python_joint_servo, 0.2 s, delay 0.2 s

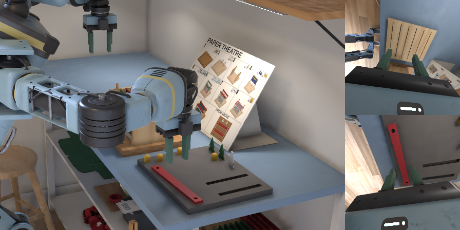R joints 116 69 -85 110 89 -91 -58, 472 -369 880, 0 1 -100, 99 16 1, 38. L joints 149 60 -103 114 107 -95 -34, 449 302 1003, -1 0 -100, 100 6 -1, 55. Torso joints 362. Base. Camera -74 -1633 1535, 36 86 -36, 93 -37 3
right.servo_j([2.024, 1.197, -1.492, 1.920, 1.550, -1.581, -1.010])
right.gripper.move(0.038)
left.servo_j([2.592, 1.054, -1.806, 1.991, 1.873, -1.661, -0.589])
left.gripper.move(0.055)
torso.move(0.362)
base.move(0.000, 0.000, 0.000)

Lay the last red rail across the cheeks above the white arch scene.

right.servo_j([1.964, 1.221, -1.511, 1.909, 1.505, -1.517, -1.044])
